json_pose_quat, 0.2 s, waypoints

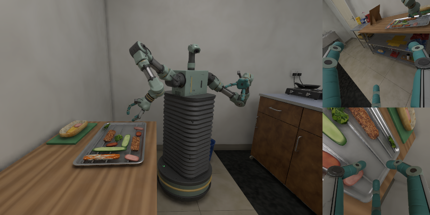R 129 -606 93, -44 -50 -75, -90 28 34, 51, tips 0 -33 146, 29 16 147, -29 17 147. L 421 71 255, 24 -93 -27, -95 -28 12, 142, tips 0 82 147, 71 -41 147, -71 -41 147. Base. Camera 998 -1001 389, -79 56 -24, 58 82 1
{"right": {"position": [0.129, -0.606, 0.093], "rotation": [0.350, 0.597, -0.720, 0.057], "gripper": 0.051, "thumb": [0.000, -0.033, 0.146], "index": [0.029, 0.016, 0.147], "middle": [-0.029, 0.017, 0.147]}, "left": {"position": [0.421, 0.071, 0.255], "rotation": [0.399, 0.658, -0.449, 0.453], "gripper": 0.142, "thumb": [0.000, 0.082, 0.147], "index": [0.071, -0.041, 0.147], "middle": [-0.071, -0.041, 0.147]}, "base": [0.000, 0.000, 0.000]}

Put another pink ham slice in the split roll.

{"right": {"position": [0.151, -0.575, 0.077], "rotation": [0.369, 0.626, -0.681, 0.083], "gripper": 0.052, "thumb": [0.000, -0.034, 0.146], "index": [0.029, 0.016, 0.146]}, "left": {"rotation": [0.400, 0.658, -0.449, 0.453]}}
